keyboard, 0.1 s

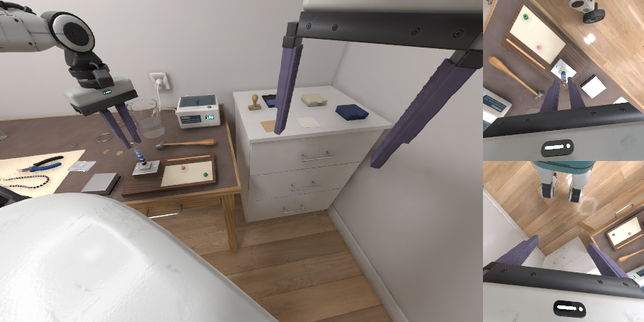R 123 142 195, 0 100 0, -83 0 55, 128. L -334 295 394, -1 100 0, -53 0 -85, 21. Camera 450, 0 69 72, 100 0 0

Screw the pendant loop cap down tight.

L> q1
